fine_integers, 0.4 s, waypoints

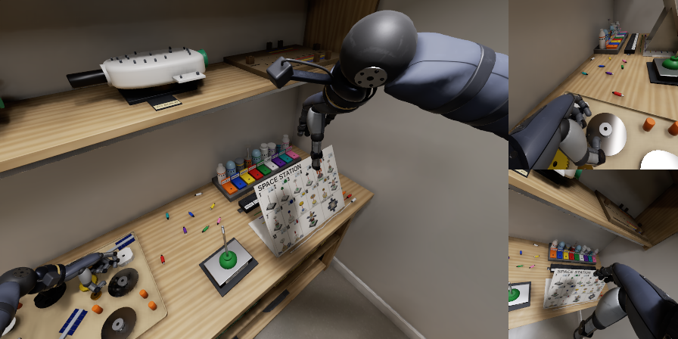R 493 -129 528, 0 0 -100, 100 0 0, 96, tips 15 -12 123, 21 106 124, 4 106 125, -13 107 122, -28 104 102. L 448 458 55, -9 -46 -88, -98 21 -1, 25, tips 16 -19 107, 16 -75 108, 6 -43 74, -10 -40 66, -21 -39 59. Base. Head -2 41. Camera 135 -2 775, 76 -3 -65, -3 -100 0
49251,-12876,52758,-22215,-22211,-1,9600,1495,-1202,12307,2111,10563,12425,395,10632,12533,-1254,10667,12163,-2814,10435,10223,44800,45755,5452,17189,-21200,4374,2547,1614,-1874,10688,1649,-7508,10767,620,-4334,7404,-957,-4033,6595,-2133,-3924,5936,0,0,0,-343,7103

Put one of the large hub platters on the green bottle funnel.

49260,-12906,52751,-22214,-22211,-2,9600,1492,-1200,12307,2112,10562,12425,393,10631,12533,-1256,10666,12164,-2815,10434,10224,44433,43686,3219,17189,-21222,4326,2592,1611,-1879,10692,1668,-7579,10754,621,-4335,7414,-958,-4040,6555,-2068,-3889,5943,23,1,2,-343,7103
